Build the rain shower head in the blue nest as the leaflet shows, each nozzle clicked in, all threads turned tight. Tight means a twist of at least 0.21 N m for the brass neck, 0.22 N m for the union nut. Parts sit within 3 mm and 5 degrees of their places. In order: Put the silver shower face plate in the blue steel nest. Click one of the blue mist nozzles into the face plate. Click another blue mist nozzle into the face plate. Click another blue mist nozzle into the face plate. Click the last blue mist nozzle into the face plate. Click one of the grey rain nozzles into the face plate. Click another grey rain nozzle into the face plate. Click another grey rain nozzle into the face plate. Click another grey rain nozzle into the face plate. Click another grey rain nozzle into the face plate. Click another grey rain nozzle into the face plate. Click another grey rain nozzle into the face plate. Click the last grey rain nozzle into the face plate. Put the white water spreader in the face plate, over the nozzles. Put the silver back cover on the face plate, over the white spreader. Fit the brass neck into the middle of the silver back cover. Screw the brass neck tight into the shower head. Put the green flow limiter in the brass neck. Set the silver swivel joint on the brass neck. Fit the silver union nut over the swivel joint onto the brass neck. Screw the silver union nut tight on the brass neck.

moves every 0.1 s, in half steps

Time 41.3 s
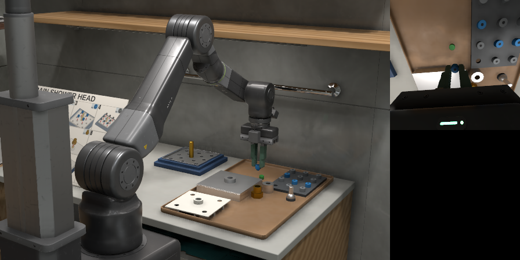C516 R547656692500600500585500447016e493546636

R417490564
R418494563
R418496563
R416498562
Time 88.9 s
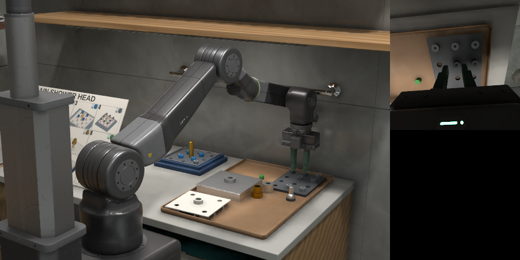C516 R583661693503600506585500447028e513565637

hold
hold
hold
hold
R499508498
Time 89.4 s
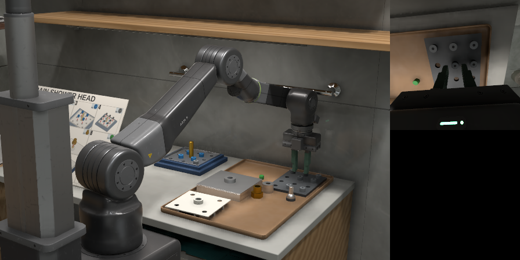C516 R583662693503600506585500447028e514566637

R499518498
R499522498
R497520499
R497512499
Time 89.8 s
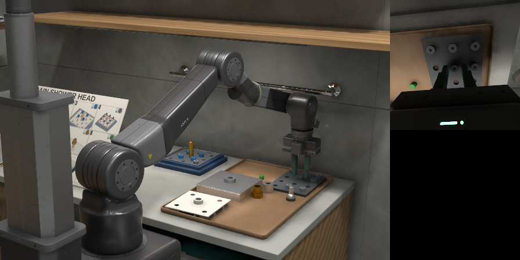C516 R584666693503600505585500447028e515568638

hold
hold
R497498499500500500472
hold
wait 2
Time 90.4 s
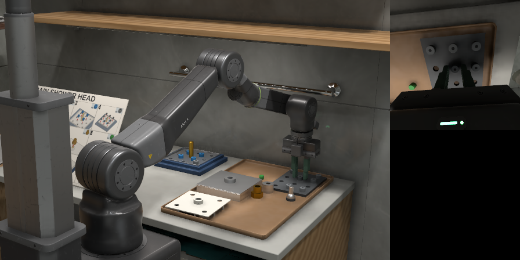C516 R583667693503600505585500447026e515569638

hold
hold
R499492498
R499478498
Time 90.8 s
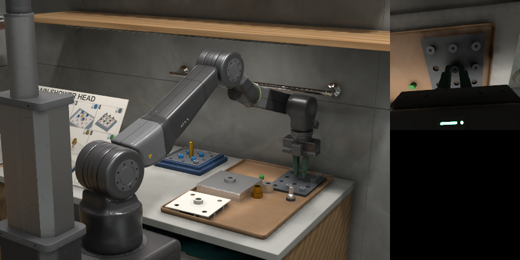C516 R584666693503600505585500447016e515568638

R486464504
R464458511
R436460523
R413468531
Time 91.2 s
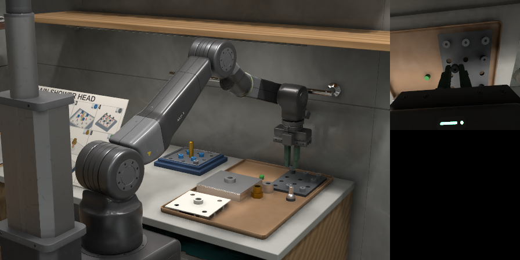C516 R577659696503600506585500447016e509561638

R400474536
R395480539
R392484538
R394488537
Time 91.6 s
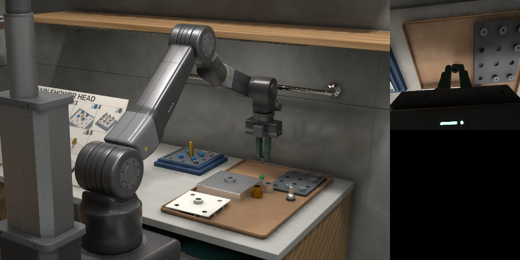C516 R552654705504600505585500447016e496552640

R394490537
R395490539
R393492539
R394494537
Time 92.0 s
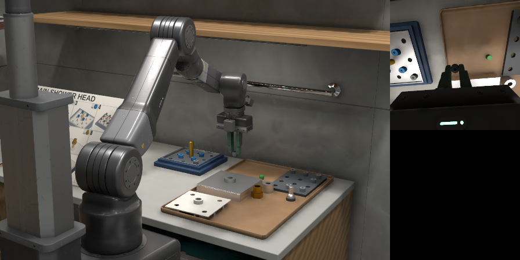C516 R529653713504600505585500447016e484548643

R394498537
R394498537
R395500539
R397506538
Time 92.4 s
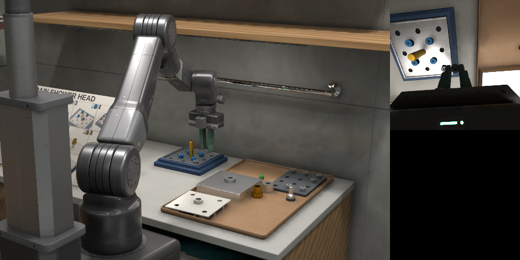C516 R506653722504600505585500447016e471547646

R402516535
R409524532
R433530522
R464532511
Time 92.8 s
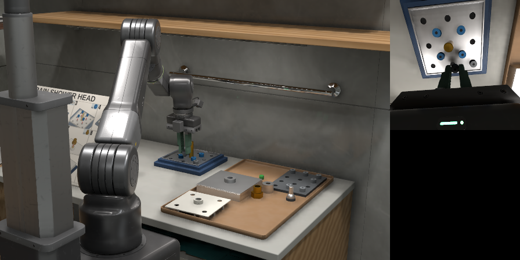C516 R490658728504600505585499447016e462550650

R488524503
hold
R500500496
hold
